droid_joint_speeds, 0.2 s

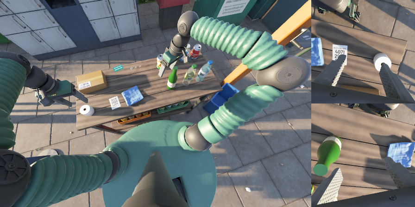R joints 72 43 97 105 -37 74 6, 452 -188 1101, 8 18 -98, -45 89 13, 84. L joints 79 0 60 110 -1 70 -18, 383 308 1112, 0 0 -100, 0 100 0, 67. Torso joints 636. Base. Camera 86 -17 1597, 35 -10 -93, -28 -96 0

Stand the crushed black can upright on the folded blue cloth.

[0.91, -0.26, 0.29, 0.26, 0.05, 0.23, 0.41, 0.24, 0.00, 0.00, 0.00, 0.00, 0.00, 0.00, 0.01, 0.39, 0.000, 0.000, 0.000, 0.00]
